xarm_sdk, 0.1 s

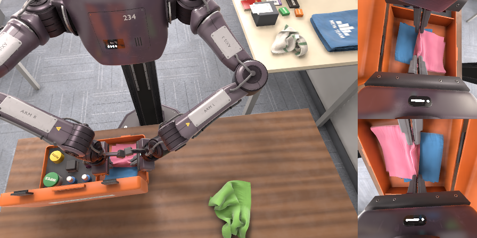R 418 -132 48, -11 5 -99, 99 0 -11, 3. L 419 -38 50, -10 -57 -81, -99 1 12, 3. Base. Camera 768 110 939, -50 5 -86, 12 99 -2
right.set_servo_cartesian([418.4, -132.0, 48.1, -173.6, -2.9, 89.5])
right.set_gripper_position(21)
left.set_servo_cartesian([419.1, -38.5, 50.5, 171.9, -34.7, -85.6])
left.set_gripper_position(25)
base.move(0.0, 0.0, 0.0)

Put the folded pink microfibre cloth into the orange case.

right.set_servo_cartesian([427.8, -132.8, 47.3, -174.7, -2.8, 89.6])
right.set_gripper_position(0)
left.set_servo_cartesian([428.2, -38.1, 49.8, 173.7, -35.1, -86.7])
left.set_gripper_position(0)
base.move(-0.1, 0.2, 0.0)
